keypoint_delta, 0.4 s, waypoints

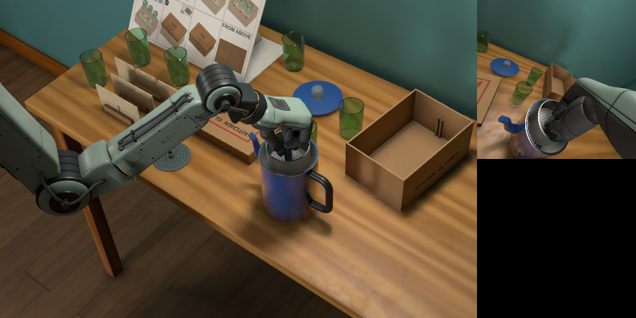R 2 1123 1078, 3 100 1, 94 -3 35, 1, tips 20 42 148, 22 71 149, 8 54 76, -14 51 68. Base. Camera 1295, -6 73 68, 100 9 0

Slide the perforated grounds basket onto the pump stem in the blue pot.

R499542500505499501496500498t503517494i502485495m500499501r500499500
